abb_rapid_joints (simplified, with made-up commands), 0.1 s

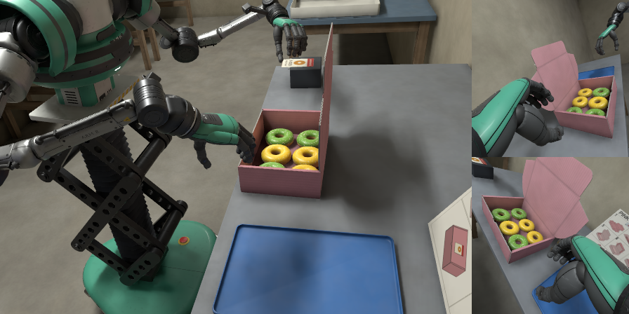R joints 15 65 -7 114 86 -63 -9, 457 -260 987, -3 21 -98, 82 57 10, 58, tips 15 9 124, 21 82 125, 4 83 125, -12 83 121, -28 85 110. L joints 20 33 12 91 96 -82 -46, 501 267 1000, 11 -60 -79, -58 61 -54, 50, tips 15 -14 124, 21 -79 125, 4 -79 126, -13 -80 122, -28 -82 109. Torso joints 294. Base. Camera 695 -891 1442, -26 78 -56, 96 25 -10
T_ROB_R: MoveAbsJ [15.3,65.2,-7.5,113.8,86.3,-63.0,-8.5], v10, fine, tool0;
T_ROB_R: g_MoveTo 58.1;
T_ROB_R: Set_thumb [15.1,9.4,124.3];
T_ROB_R: Set_index [20.6,81.8,125.5];
T_ROB_R: Set_middle [4.1,83.3,125.1];
T_ROB_R: Set_ring [-12.4,83.1,121.4];
T_ROB_R: Set_little [-27.6,84.8,109.7];
T_ROB_L: MoveAbsJ [20.2,33.0,11.6,90.5,96.3,-81.9,-45.9], v10, fine, tool0;
T_ROB_L: g_MoveTo 49.8;
T_ROB_L: Set_thumb [15.0,-14.3,124.2];
T_ROB_L: Set_index [20.8,-78.8,125.3];
T_ROB_L: Set_middle [3.9,-79.4,125.5];
T_ROB_L: Set_ring [-12.7,-80.1,121.7];
T_ROB_L: Set_little [-27.5,-82.1,109.4];
Set_torso [294.2];
Set_base [0.0,0.0,0.0];

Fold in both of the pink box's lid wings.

T_ROB_R: MoveAbsJ [19.4,62.7,-8.9,110.6,84.7,-62.6,-0.3], v200, fine, tool0;
T_ROB_R: g_MoveTo 51.2;
T_ROB_R: Set_thumb [15.1,14.4,124.3];
T_ROB_R: Set_index [20.6,80.3,125.5];
T_ROB_R: Set_middle [4.1,79.3,125.1];
T_ROB_R: Set_ring [-12.4,80.1,121.4];
T_ROB_R: Set_little [-27.6,81.8,109.7];
T_ROB_L: MoveAbsJ [20.3,32.5,12.6,90.1,95.4,-78.7,-37.1], v80, fine, tool0;
T_ROB_L: g_MoveTo 49.7;
T_ROB_L: Set_thumb [15.2,-14.8,124.4];
T_ROB_L: Set_index [20.8,-79.3,126.0];
T_ROB_L: Set_middle [3.9,-79.1,125.0];
T_ROB_L: Set_ring [-12.6,-80.9,121.8];
T_ROB_L: Set_little [-27.4,-81.4,109.4];
Set_base [-0.2,-0.2,0.0];
